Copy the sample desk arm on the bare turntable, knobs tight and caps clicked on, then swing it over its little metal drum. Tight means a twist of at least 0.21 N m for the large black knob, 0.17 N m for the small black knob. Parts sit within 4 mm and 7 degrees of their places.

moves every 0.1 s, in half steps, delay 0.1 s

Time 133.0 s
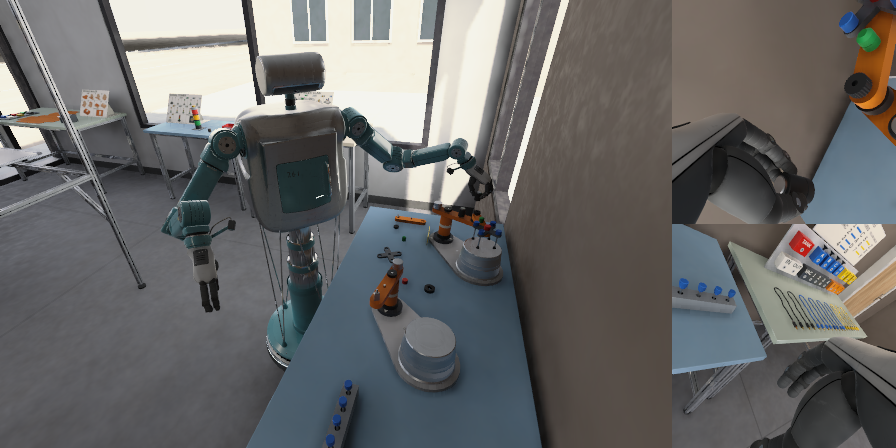C532 R417652406500600500525500403059t515510624i521584625m504584626e369640476 L646659557515596522418500557018t515468624i521436625m504436625e562635598

L455460411499514502500
L451478406500514500500
L449492405500514500500
L444498405499514502500
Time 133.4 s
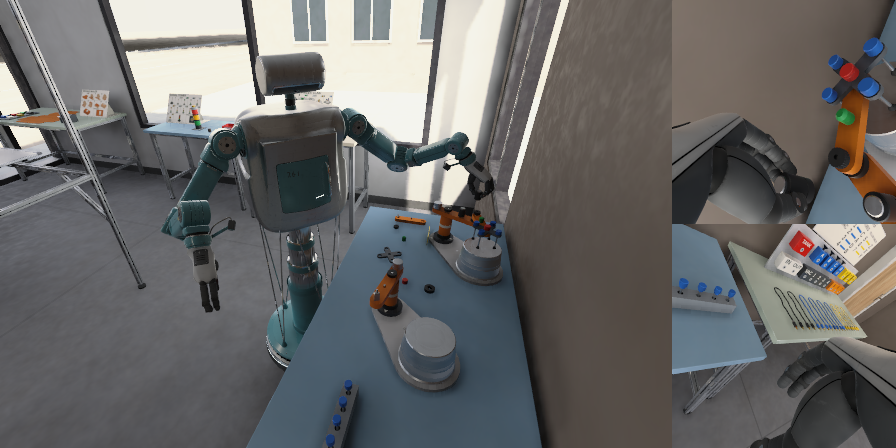C532 R417652406500600500525500403059t515510624i521584625m504584626e369640476 L637650538517596520423500564018t515469624i521436625m504436625e567633593

L442500406499512502500
L441500408498512499500
L438500409498514499500
L436500410499514502500
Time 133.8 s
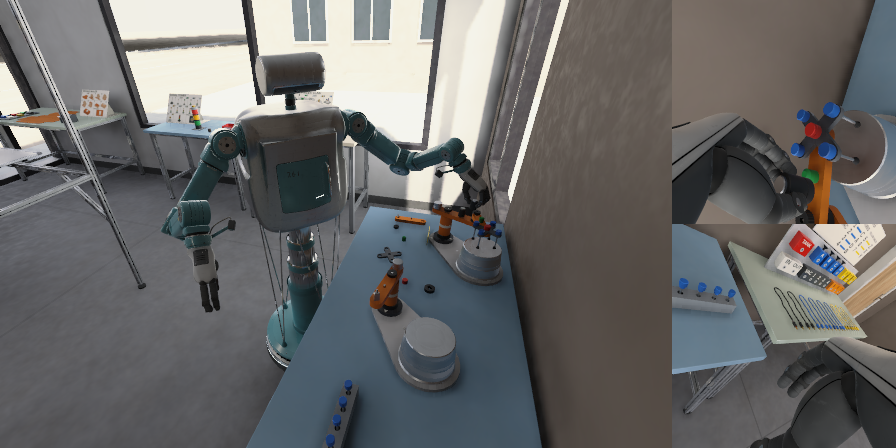C532 R417652406500600500525500403059t515510624i521584625m504584626e369640476 L625650518519596519429500571018t515469624i521436625m504436625e569634585

L435500411499514502500
L431500414500514500500
L428500415498514499500
L427498419499514502500
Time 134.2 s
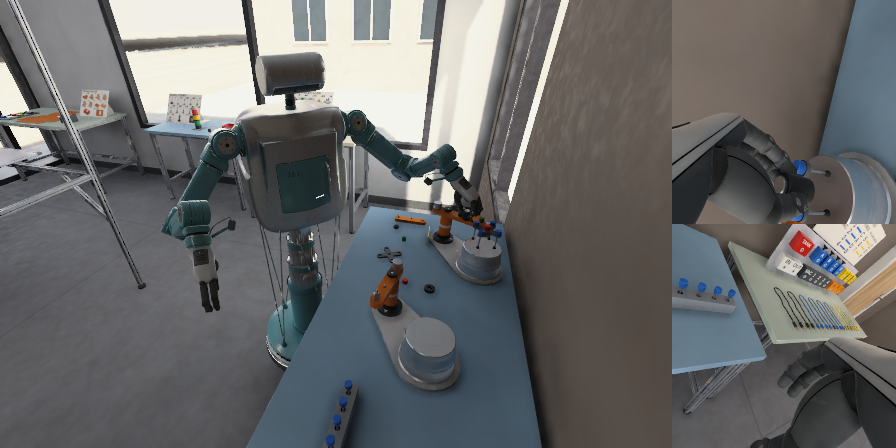C532 R417652406500600500525500403059t515510624i521584625m504584626e369640476 L613650502520596517436500577018t515469624i521436625m504436625e570636573

L426500420499514502500
L423500421500514500500
L422500423500514500500
L419500426497514501500
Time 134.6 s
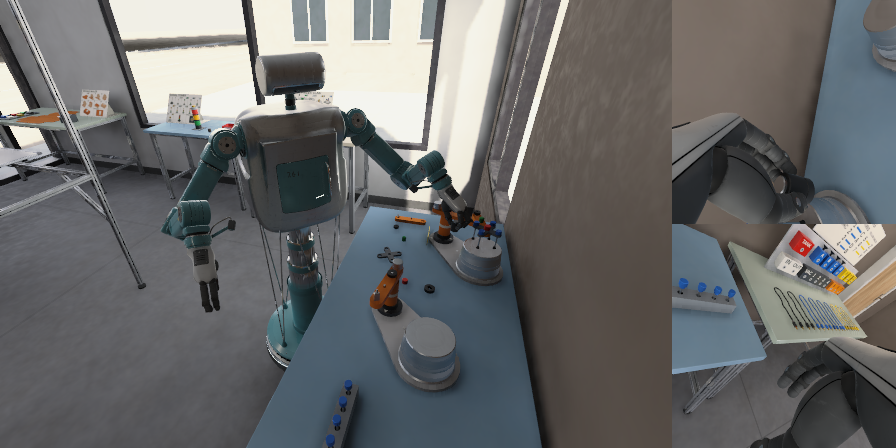C532 R417652406500600500525500403059t515510624i521584625m504584626e369640476 L595650482522596515445500584018t515469624i521436625m504436625e567638559

L418500428499514502500t502481494i499513496
L414500430500514500500t502484495i500511497m500506497
L413500432500514500500t501485496i500510497m500506498
L412500434498514499500
